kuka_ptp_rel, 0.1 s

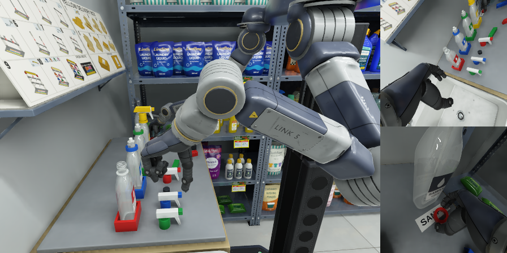R joints 25 32 16 38 -18 -31 34, 561 -503 40, 20 11 -97, 51 -86 1, 48, tips 15 15 125, 23 78 125, 6 78 126, -10 40 66, -21 39 60. L joints 90 43 -72 110 66 -85 -31, 408 310 301, 0 0 -100, -81 59 0, 57, tips 15 -11 125, 24 -83 126, 6 -83 126, -10 -40 66, -21 -39 59. Torso joints 826. Base. Camera 384 679 563, -5 -93 -36, -100 5 -1

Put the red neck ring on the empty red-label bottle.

R: PTP_REL {A1 0.04, A2 0.17, A3 -0.01, A4 -0.54, A5 -0.25, A6 0.34, A7 0.25}
R: GRIP(40.4)
R: SET_thumb({thumb_x 0.0, thumb_y 1.1, thumb_z 0.0})
R: SET_index({index_x 0.0, index_y -1.6, index_z 0.0})
R: SET_middle({middle_x 0.0, middle_y -1.6, middle_z 0.0})
L: PTP_REL {A1 -0.06, A2 0.02, A3 0.01, A4 -0.03, A5 -0.01, A6 0.01, A7 0.03}
L: GRIP(57.3)
